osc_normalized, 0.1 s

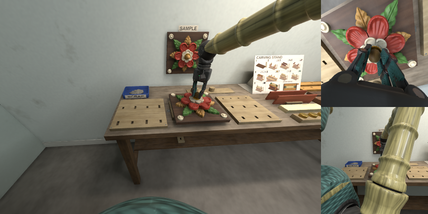R 738 -21 83, 0 0 -100, 29 96 0, 28. Camera 134 25 406, 76 24 -60, 30 -96 0

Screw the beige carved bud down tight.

[-0.001, 0.002, 0.000, -0.001, -0.003, -0.332, 0.68]
